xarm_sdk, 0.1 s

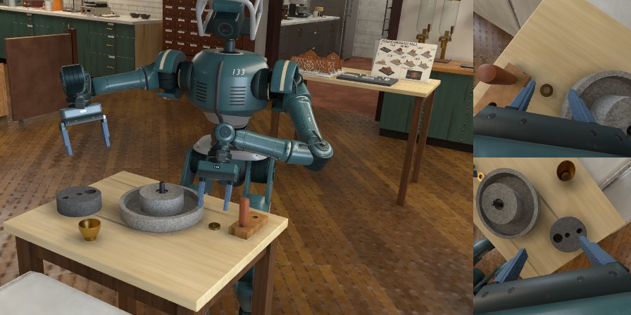R 515 -282 192, 8 23 -97, 75 -66 -9, 102. L 516 106 71, 48 4 -88, 8 -100 0, 64. Base. Camera 1740 467 676, -91 -22 -34, -26 97 5
right.set_servo_cartesian([514.6, -282.4, 191.9, -174.7, -12.9, 47.4])
right.set_gripper_position(786)
left.set_servo_cartesian([516.1, 106.2, 70.8, 179.9, -28.8, 4.9])
left.set_gripper_position(494)
base.move(0.0, 0.0, 0.0)

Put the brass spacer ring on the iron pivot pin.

right.set_servo_cartesian([536.7, -302.8, 142.3, -177.9, -5.6, 54.4])
left.set_servo_cartesian([516.9, 110.3, 64.7, 179.9, -28.9, 5.7])
base.move(-0.1, 0.1, 0.0)
